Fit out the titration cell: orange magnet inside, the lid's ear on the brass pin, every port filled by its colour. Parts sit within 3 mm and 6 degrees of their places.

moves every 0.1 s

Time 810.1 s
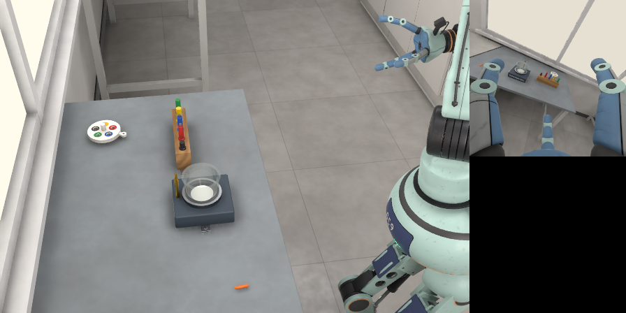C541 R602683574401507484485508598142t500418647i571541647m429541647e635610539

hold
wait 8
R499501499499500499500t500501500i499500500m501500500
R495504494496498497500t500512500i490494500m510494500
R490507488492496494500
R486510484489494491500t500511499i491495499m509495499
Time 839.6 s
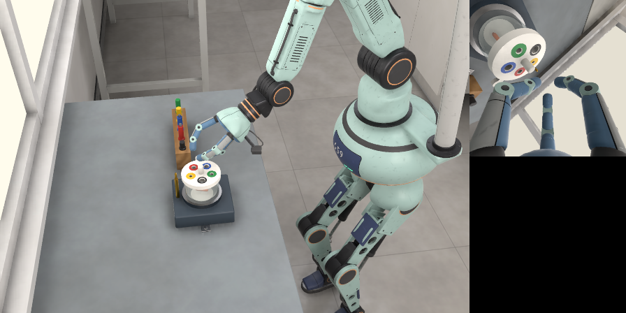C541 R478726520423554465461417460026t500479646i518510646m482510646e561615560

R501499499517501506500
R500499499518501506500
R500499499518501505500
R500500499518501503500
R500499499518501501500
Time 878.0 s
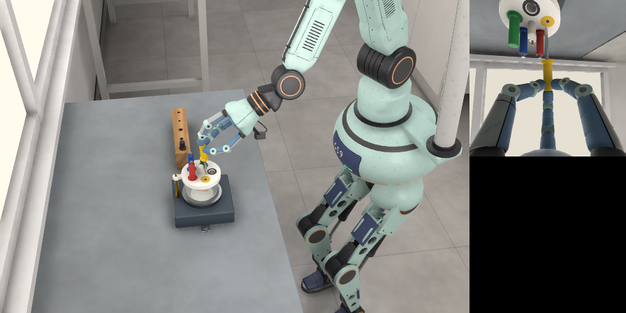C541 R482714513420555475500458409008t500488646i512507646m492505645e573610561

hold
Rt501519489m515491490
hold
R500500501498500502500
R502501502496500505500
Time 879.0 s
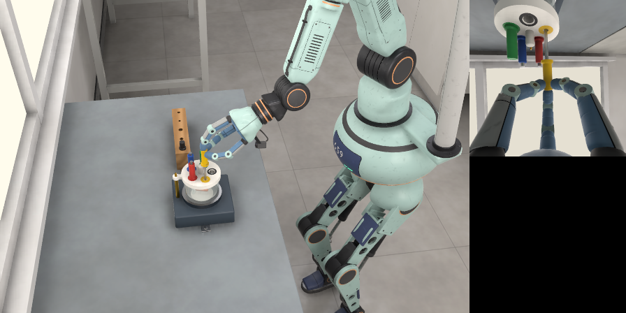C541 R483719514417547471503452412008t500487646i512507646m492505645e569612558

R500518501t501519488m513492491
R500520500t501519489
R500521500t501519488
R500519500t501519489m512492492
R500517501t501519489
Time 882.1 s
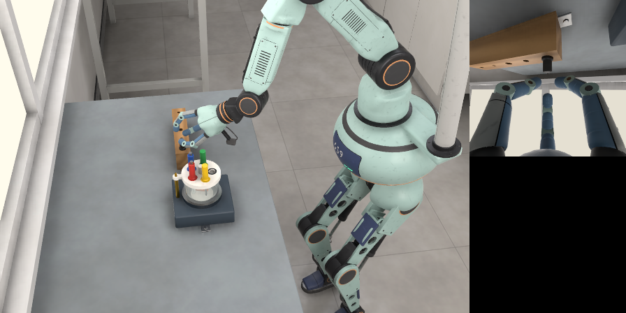C541 R463747563421559517452459423026t500479647i519511646m482510646e544628560

R500519501
R500515500
R500513500
R500509499
R500504500
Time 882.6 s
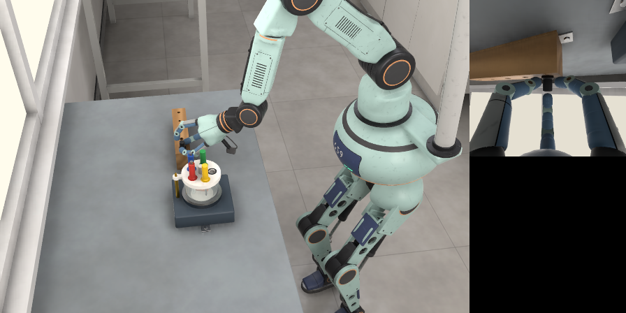C541 R463753563421559518452459422026t500479647i519511646m482510646e538634558

hold
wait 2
Rt500505500i496498500m504498500
hold
Rt500506500i496498500
Rt500506500i496498500m504498500
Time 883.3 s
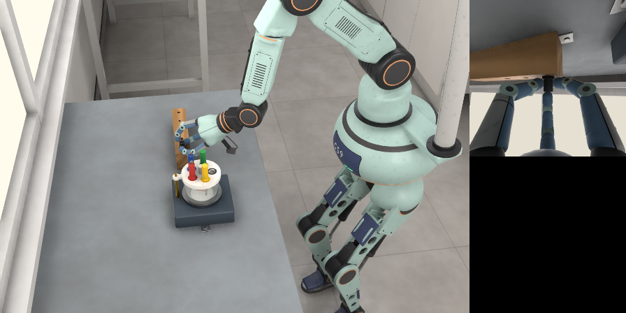C541 R463754563421559517452459422018t500484647i516509646m485508646e538634558

Rt500506500i496497500m504498500
Rt500500499i501500500m504498500
Rt500508496i491494495m508495495
Rt500515492i482489489m517490489
Rt500518490i479487486m519489486
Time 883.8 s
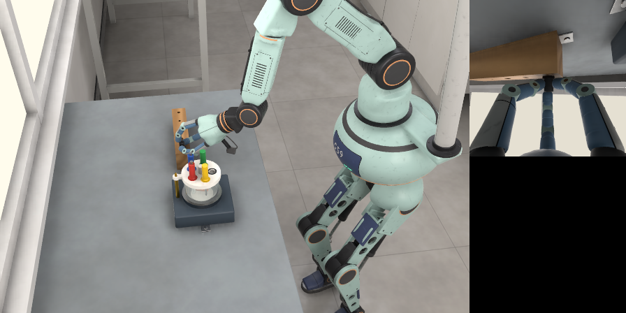C541 R463753563421559518452459422013t500487647i514509646m488507646e538634558

Rt500514493i483489490m515492491
R501494499
R501482499m514492492
R503470495500499500500
R507464488500497501500
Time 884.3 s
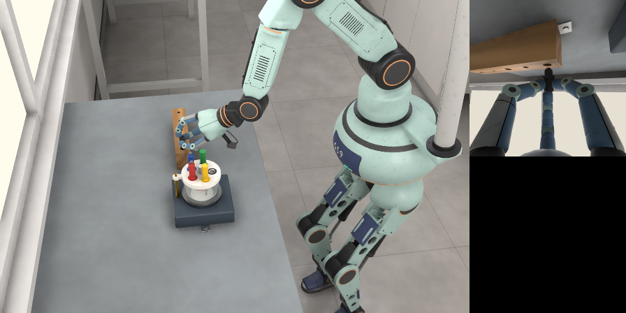C541 R463746562421559517453459422012t500487646i514509646m488507646e543628559

R512462479500496501500
R516461471500494501500t500514493i482488489m515491491
R519462467500492501500
R520465466500492501500t500517491i480487487m518490489
R522468462500491501500t500518489i478485484m520489486
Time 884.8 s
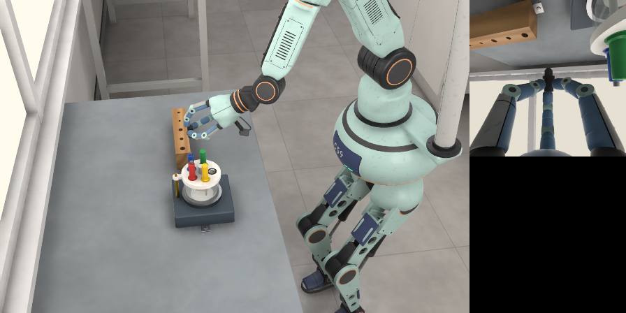C541 R472726547418557507463458417012t500487646i514509646m488507645e563615560

R523475459500491501500t500519489i477485484m520488486
R524483457500490502500
R525491455500489502500
R521506463500491501500
R513524477500495501500
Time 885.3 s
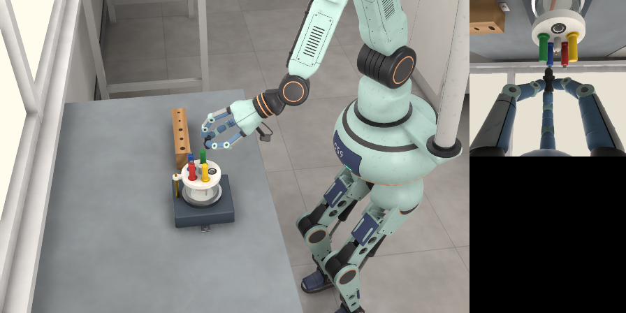C541 R484718525417555494478458412011t500488646i513509646m489507645e572611558

R505533489499497500500
R501530496
R500519500
R501509501500500500500
hold
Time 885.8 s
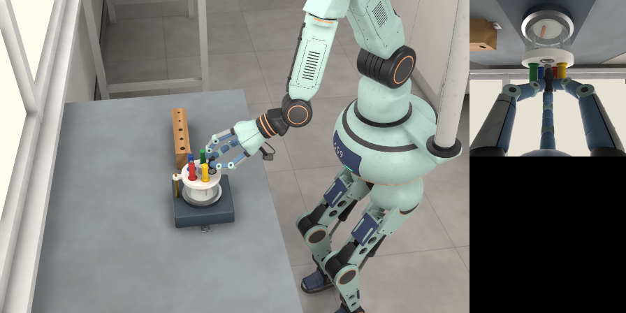C541 R487731521417555491481457412011t500488646i513509646m489507645e563617550

R500500500
Ri478484484
hold
R500501500
R500504501
R500507502
R500509502
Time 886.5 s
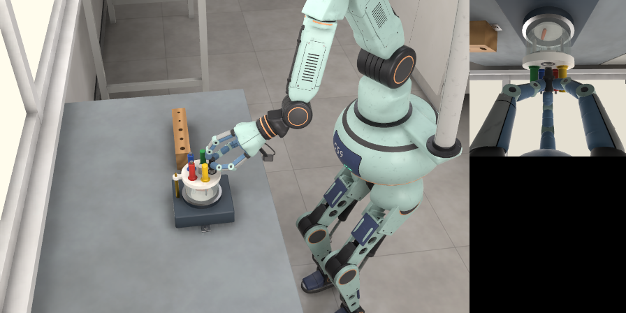C541 R487733521417555491481457412011t500488646i513509646m489507645e562618549

R500510501
R500510500
R500510500
hold
R500502500t501518490i477483483m520489487
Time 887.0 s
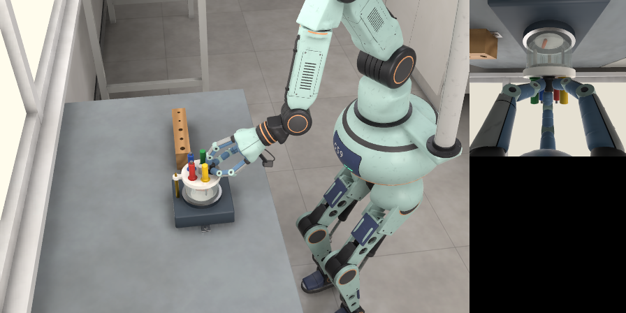C541 R487738522417555491481457412011t500488646i513509646m489507645e559621547

hold
hold
R500499500t501514493i483487489m515491491
Rt500505498i494495497m505497498
R500498500t500499500i501501500m499501500
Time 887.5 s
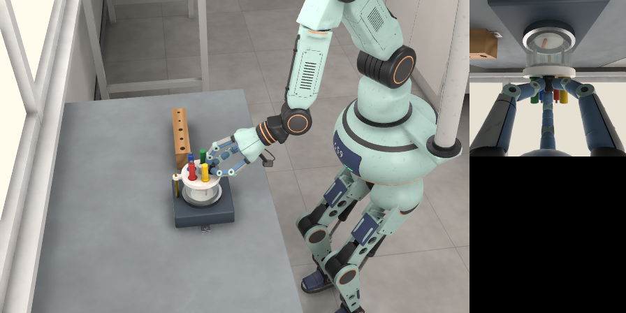C541 R487738522417555491481457412012t500487647i514509646m488507646e559621547

R500496500t500497500i503502500m497502500
R500489500t500495499i504502499m496502499
R500482500t500492499i505503499m493504500
R502476500i504501500m495503501
R505472500t500496500i501500500
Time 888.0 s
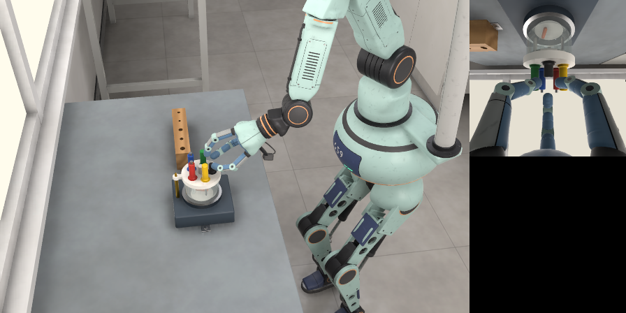C541 R487730521417555491481457412027t500479646i519512646m482511646e564616551

R512471502i500499501
R520470503t500500501
R528470503
R532472503
R527479503
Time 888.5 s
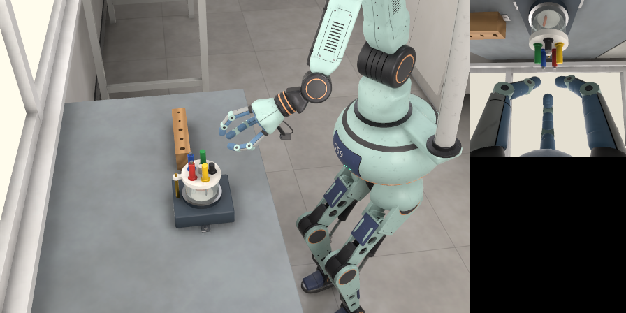C541 R497716522417555490482457412028t500478647i519511647m481511646e582607564

R519486502
R509493501
hold
hold
hold
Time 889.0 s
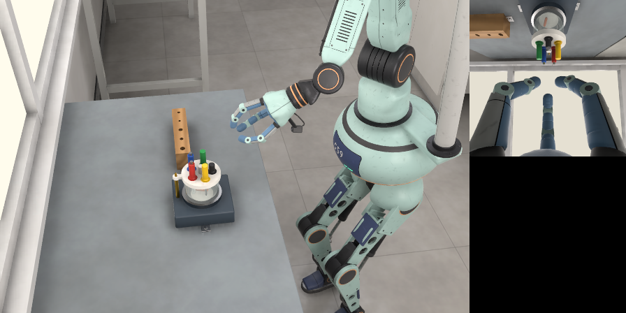C541 R504710523417555491482457412028t500478647i519511647m481511646e587605568

hold
hold
hold
hold
hold
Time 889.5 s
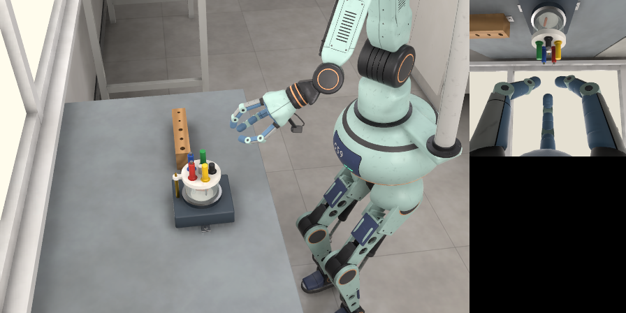C541 R504710523417555491482457412028t500478647i519511647m481511646e587605568

hold
hold
hold
hold
hold
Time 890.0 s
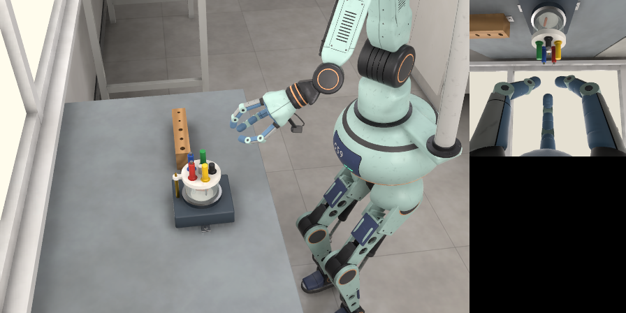C541 R504710523417555491482457412028t500478647i519511647m481511646e587605568

done
